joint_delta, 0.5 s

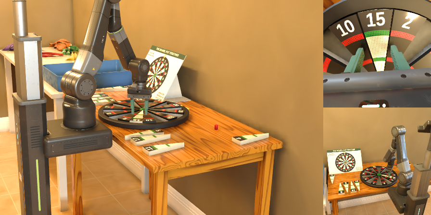R joints -17 30 121 0 29 144, 369 27 59, 0 0 -100, -81 59 0, 54. Torso joints 446. Base. Camera -553 -1919 700, 45 85 -28, 88 -47 2

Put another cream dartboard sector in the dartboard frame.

R650519391504590447500
